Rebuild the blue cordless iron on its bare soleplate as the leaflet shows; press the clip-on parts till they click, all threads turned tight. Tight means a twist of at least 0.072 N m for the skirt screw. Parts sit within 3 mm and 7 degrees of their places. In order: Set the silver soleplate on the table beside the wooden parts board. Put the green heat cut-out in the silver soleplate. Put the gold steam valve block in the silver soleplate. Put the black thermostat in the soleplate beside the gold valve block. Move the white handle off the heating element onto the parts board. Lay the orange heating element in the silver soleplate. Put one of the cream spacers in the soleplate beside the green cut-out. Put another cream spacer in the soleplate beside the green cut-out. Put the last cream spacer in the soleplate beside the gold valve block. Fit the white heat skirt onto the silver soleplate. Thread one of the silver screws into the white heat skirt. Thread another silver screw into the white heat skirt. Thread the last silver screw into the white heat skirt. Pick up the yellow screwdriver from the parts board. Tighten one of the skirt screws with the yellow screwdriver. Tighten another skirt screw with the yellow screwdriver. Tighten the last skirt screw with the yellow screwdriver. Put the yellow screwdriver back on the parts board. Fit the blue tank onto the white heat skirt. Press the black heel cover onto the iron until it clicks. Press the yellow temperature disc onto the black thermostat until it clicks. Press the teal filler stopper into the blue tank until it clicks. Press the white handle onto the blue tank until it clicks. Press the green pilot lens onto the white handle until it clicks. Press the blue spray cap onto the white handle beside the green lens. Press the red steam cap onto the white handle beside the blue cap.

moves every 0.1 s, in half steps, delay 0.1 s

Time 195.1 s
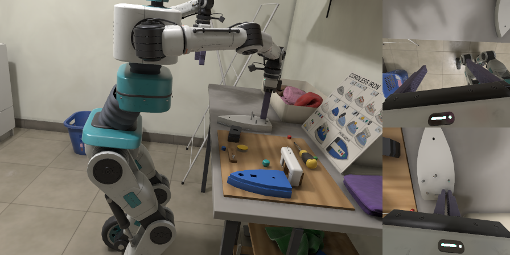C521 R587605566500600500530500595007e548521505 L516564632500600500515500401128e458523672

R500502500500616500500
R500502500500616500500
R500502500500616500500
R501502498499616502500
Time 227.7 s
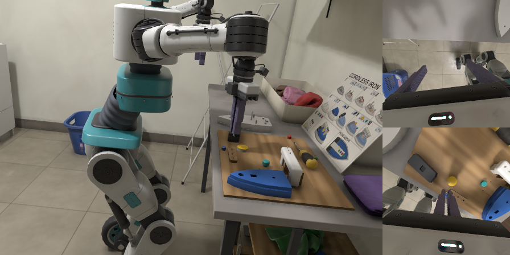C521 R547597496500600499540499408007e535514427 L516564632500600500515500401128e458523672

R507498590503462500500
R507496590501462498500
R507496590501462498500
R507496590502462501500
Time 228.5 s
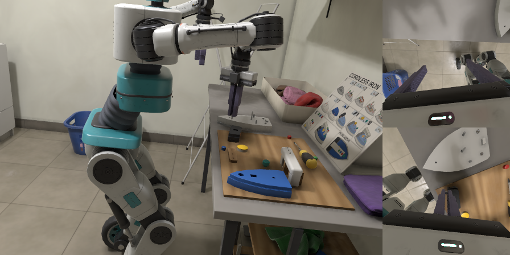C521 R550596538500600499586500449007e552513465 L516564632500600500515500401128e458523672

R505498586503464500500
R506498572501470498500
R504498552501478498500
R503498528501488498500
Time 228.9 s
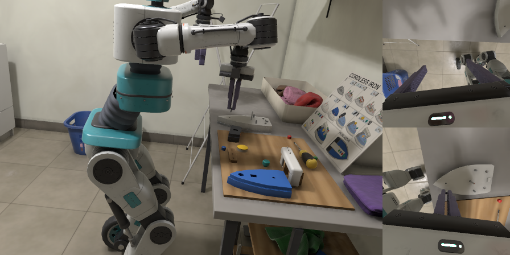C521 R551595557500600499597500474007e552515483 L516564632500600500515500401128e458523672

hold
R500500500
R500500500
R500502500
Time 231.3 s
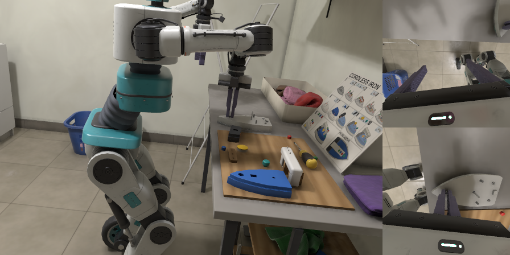C521 R551605560500600497598499479007e552521489 L516564632500600500515500401128e458523672

R500502500500616500500
R500502500500616500500
R500502500500616500500
R501502498500616500500
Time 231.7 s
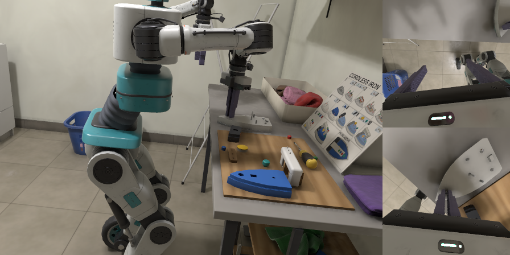C521 R551605560498600498553500415007e552519489 L516564632500600500515500401128e458523672

R501502498500616500500e499488494
R501502498500616500500
R501502498500616500500
R501502498500618500500e497482500
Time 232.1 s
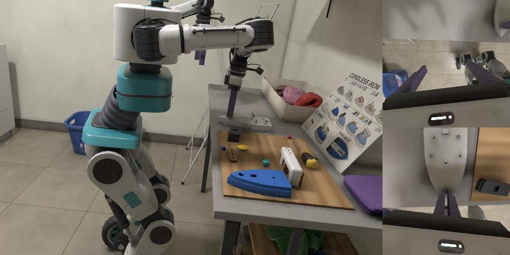C521 R551605561497600501468500405007e552517488 L516564632500600500515500401128e458523672

R501502498500618500500
R501502498500616500500
R501502498499616502500
R501502498499616502500
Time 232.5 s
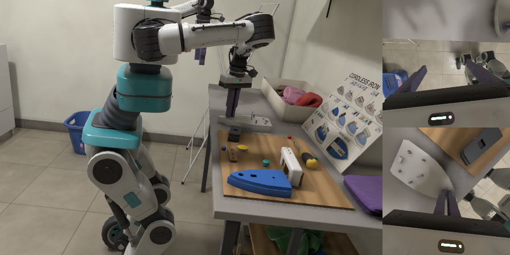C521 R551605561498600503411500455007e551513488 L516564632500600500515500401128e458523672

R500502497498616499500e492474509
R500502497498616499500
R500502500500616500500
R500500500500616500500e489474517
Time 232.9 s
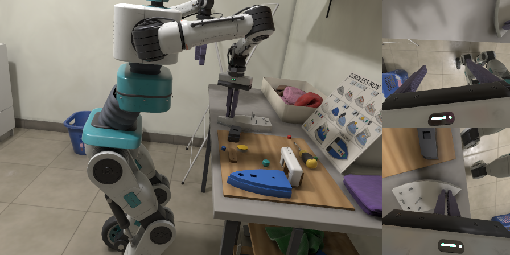C521 R551605560501600503414500550007e550509489 L516564632500600500515500401128e458523672

R500500500500616500500
R499500502500616500500
R499500502500616500500
R499500502500616500500
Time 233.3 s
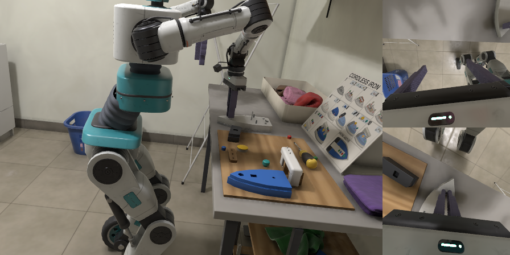C521 R551605560503600501484500599007e548503493 L516564632500600500515500401128e458523672

R499500502500616500500
R499500502500616500500e483476525
R499500502500616500500
R499500502500608500500
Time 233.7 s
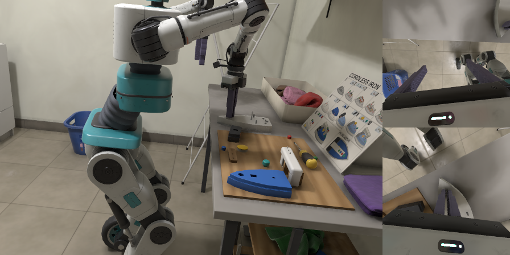C521 R551605560502600498566500575007e545499498 L516564632500600500515500401128e458523672

R500500500500568500500
R500500500500524500500
hold
hold
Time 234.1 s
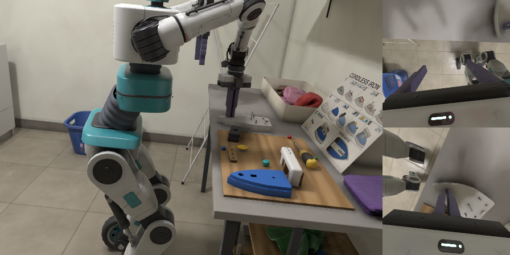C521 R551605560501600497595500532007e542496500 L516564632500600500515500401128e458523672

R500500500500498500510
R500500500500500500506
R500500500500500500500
hold
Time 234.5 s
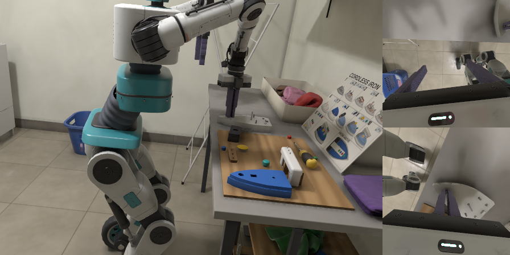C521 R551605560501600497595500531007e542496500 L516564632500600500515500401128e458523672

hold
hold
hold
hold
R500500500500474500500
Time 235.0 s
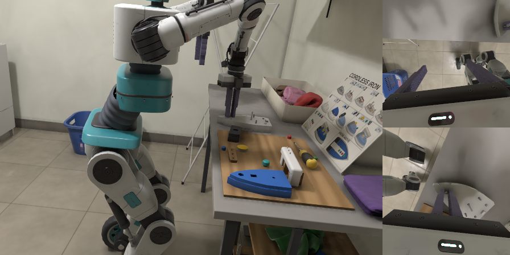C521 R551605560501600497595500532013e542496500 L516564632500600500515500401128e458523672

R500500500502428501500
R500500500502396501500
R499500502502386501500
R499500502500386503500
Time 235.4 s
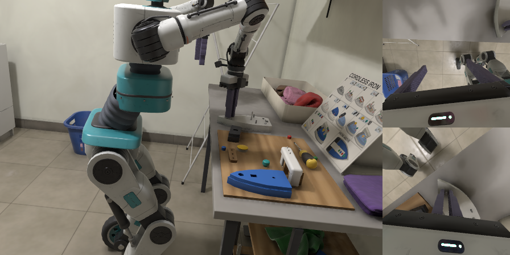C521 R551605560501600499562500578013e545499497 L516564632500600500515500401128e458523672

R500502500500386503500
R502502501500386503500
R502500501502386501500
R500500500500386500500
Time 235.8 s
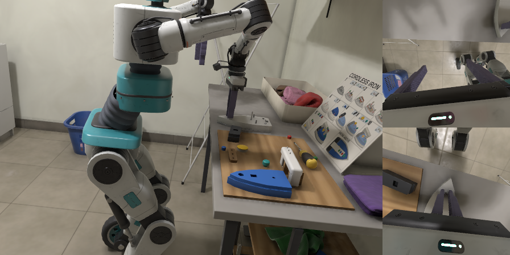C521 R551606561500600500491500600013e548505494 L516564632500600500515500401128e458523672

R498500499500386500500e505514494
R500500500500386500500
R500500500500386500500
R500500500500386500500
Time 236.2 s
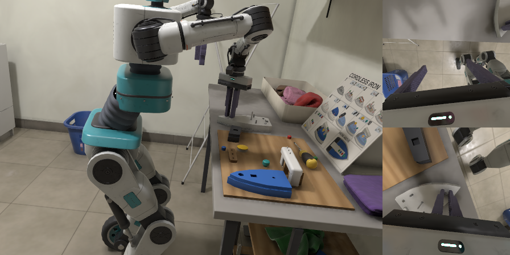C521 R551605561500600500412500548013e550509491 L516564632500600500515500401128e458523672

R500500500500384500500
R500500500500384500500
R500500500500386500500e504512495
R500500500499386502500
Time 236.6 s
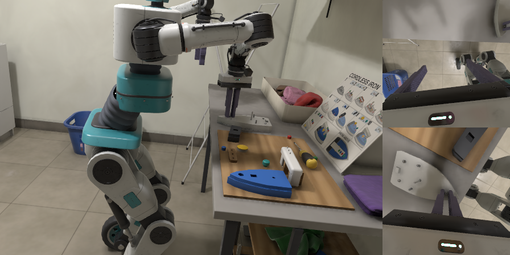C521 R551605561500600500407500463013e551513490 L516564632500600500515500401128e458523672

R500500500499386502500
R500502500500386500500
R500500500500386500500
R500500500500386500500e501506498
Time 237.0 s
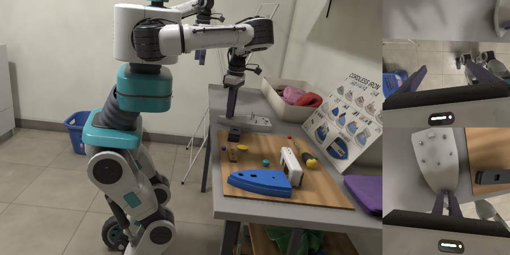C521 R551606561500600500468500405013e552516489 L516564632500600500515500401128e458523672

R500500500500386500500
R500500500500386500500
R500500500500386500500
R500500500500384500500
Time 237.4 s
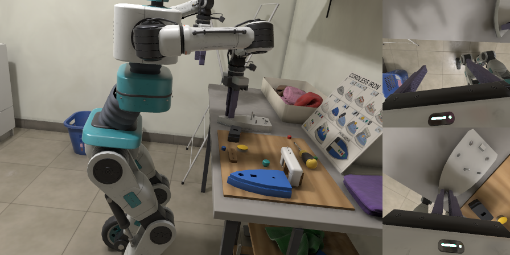C521 R551605561500600500552500414013e552518488 L516564632500600500515500401128e458523672

R500500500500384500500
R500500500500412500500
R500500500500458500500
hold
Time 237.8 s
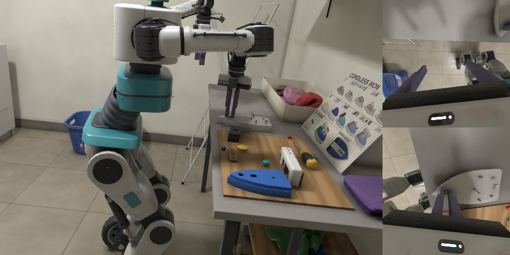C521 R551605561500600500595500470013e552521487 L516564632500600500515500401128e458523672

hold
R500500500500502500486
hold
hold
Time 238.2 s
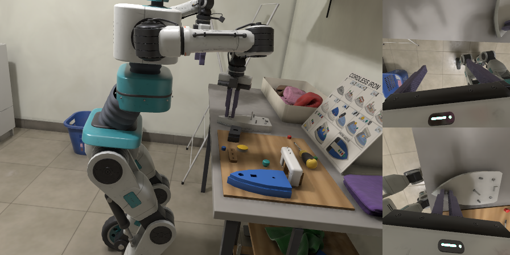C521 R551605561500600500596500471013e552521487 L516564632500600500515500401128e458523672

hold
hold
hold
R500500500500508500500
R500500500500548500500e498490509
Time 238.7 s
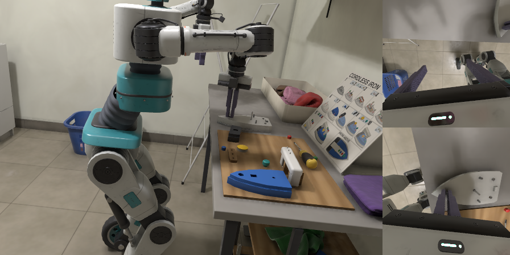C521 R551605561500600500595500470007e552521487 L516564632500600500515500401128e458523672

R500500500500590500500
R500500500500610500500
R500500500500614500500
R500502500500614500500
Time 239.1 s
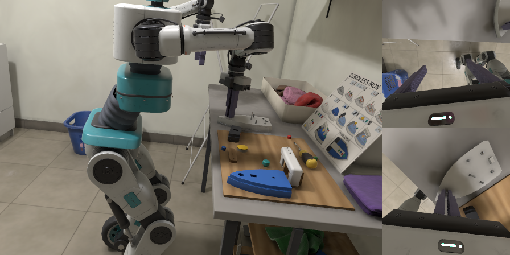C521 R551605561500600500556500417007e552519488 L516564632500600500515500401128e458523672

R500502500500614500500e498488506
R500502500500614500500
R500502500500614500500
R500502500500616500500
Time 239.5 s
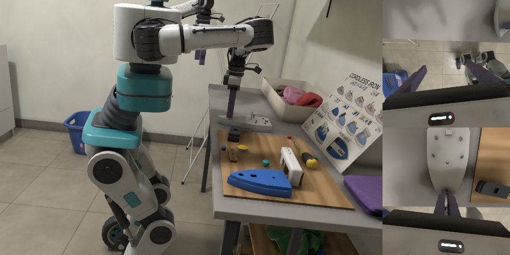C521 R551605561500600500483500401007e552517489 L516564632500600500515500401128e458523672

R500502500500616500500e496486505
R500502500500614500500
R500502500500614500500
R500502500500614500500
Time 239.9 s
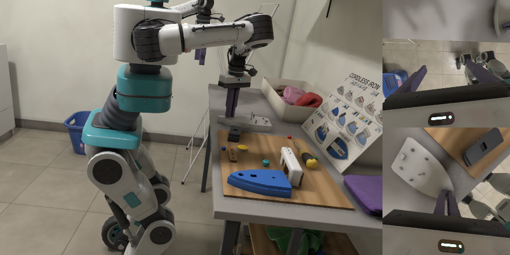C521 R551605561500600500409500459007e551514490 L516564632500600500515500401128e458523672

R500502500500614500500
R500502500500614500500e494480511
R500502500500614500500
R500502500500614500500
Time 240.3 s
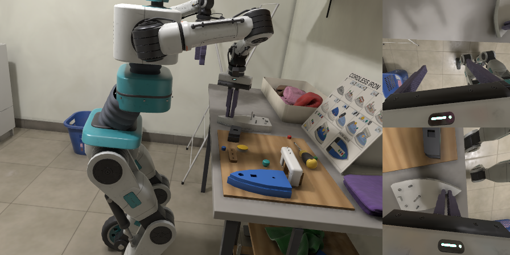C521 R551606561500600500410500543007e550511491 L516564632500600500515500401128e458523672

R500502500500614500500
R500502500500614500500
R500502500500616500500
R500502500498616499500e487474516
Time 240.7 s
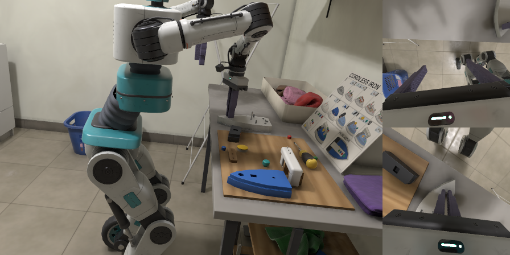C521 R551606561500600500475500597007e549507492 L516564632500600500515500401128e458523672

R500502500498614499500
R500502500500614500500
R500502500500614500500
R500502500500614500500
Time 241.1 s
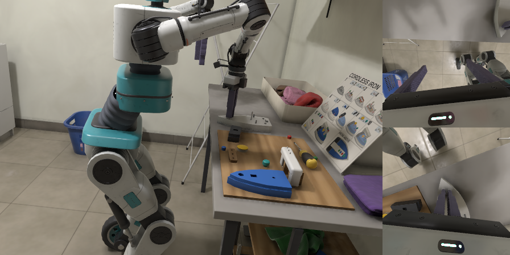C521 R551606561500600500549500587007e546502495 L516564632500600500515500401128e458523672

R500502500500606500500
R500502500500566500500
hold
hold
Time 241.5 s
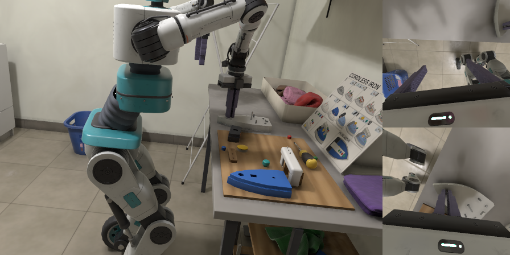C521 R551606561500600500595500532007e544497498 L516564632500600500515500401128e458523672

R500502500500500500500
hold
hold
R500502500500500500510
R500502500500500500506
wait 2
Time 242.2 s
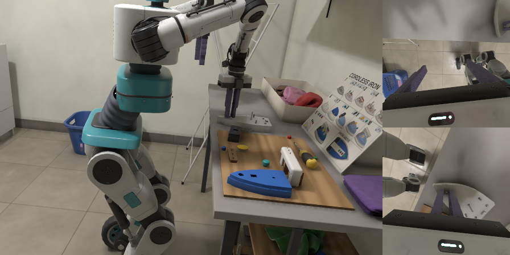C521 R551606561500600500595500532016e544497498 L516564632500600500515500401128e458523672

R502500501500492500500
R500498500500452500500
R500498500500408500500
R500500500500388500500
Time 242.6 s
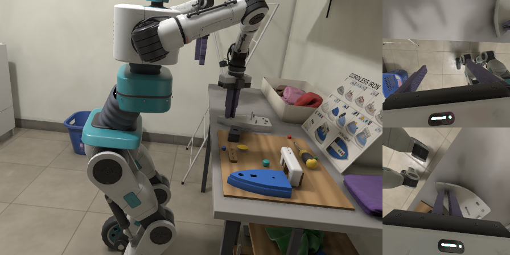C521 R551606561500600500589500546013e544498497 L516564632500600500515500401128e458523672

R502500501500386500500
R500500500500386500500
R500500500500386500500e509518492
R500502500500386500500
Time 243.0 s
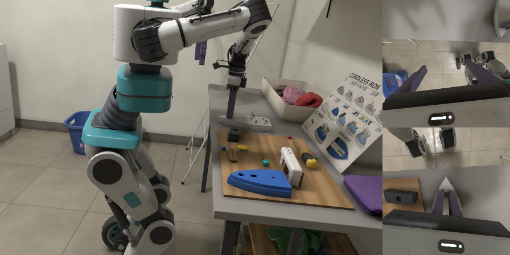C521 R551606561500600500512500599013e548504494 L516564632500600500515500401128e458523672

R500500500500386500500
R500500500500386500500
R500500500500384500500
R500502500500384500500
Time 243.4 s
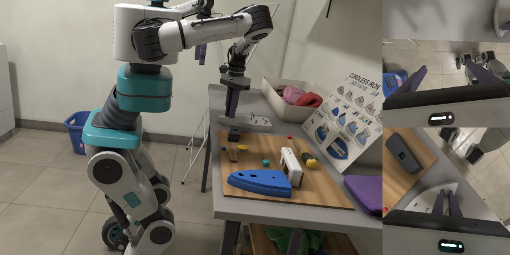C521 R551606561500600500432500573013e549508492 L516564632500600500515500401128e458523672

R499500502502386501500
R500500500502386501500e504512495
R500500500500386500500
R500500500500386500500
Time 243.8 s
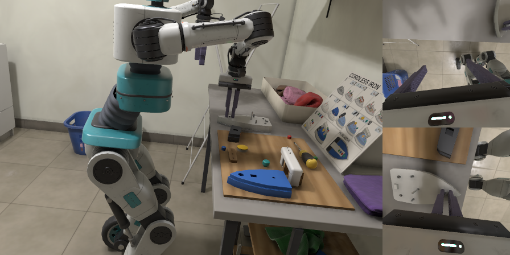C521 R551606561500600500400500495013e551512490 L516564632500600500515500401128e458523672

R500500500500386500500
R501500498500386500500
R500500500500386500500
R500500500500386500500
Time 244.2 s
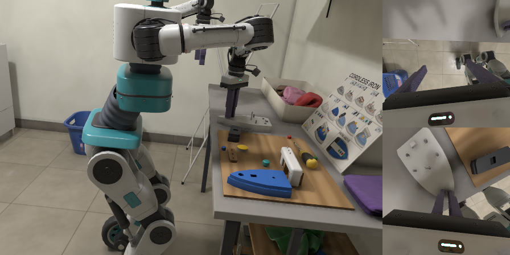C521 R551606561500600500439500421013e552516489 L516564632500600500515500401128e458523672

R499502502500384500500e501508498
R500500500500384500500
R500500500500386500500
R500500500500386500500
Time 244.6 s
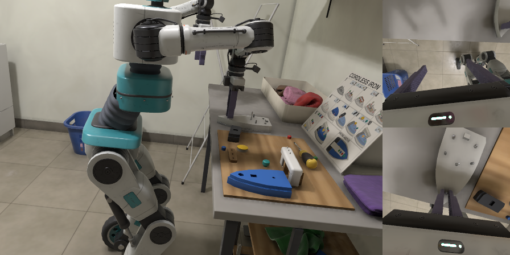C521 R551606561500600500522500403013e552518488 L516564632500600500515500401128e458523672

R500500500500386500500
R500500500500386500500
R501500498498394499500e500502500
R500500500500434500500
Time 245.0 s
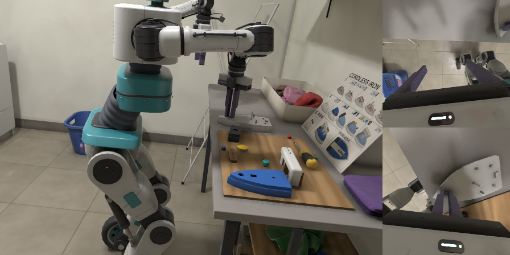C521 R551606561500600500588500453013e552521488 L516564632500600500515500401128e458523672

R499500502500476500500
hold
hold
R500500500500502500486
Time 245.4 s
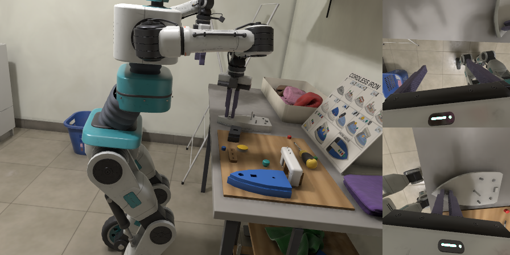C521 R551606561500600500596500472013e552521488 L516564632500600500515500401128e458523672

hold
hold
hold
hold
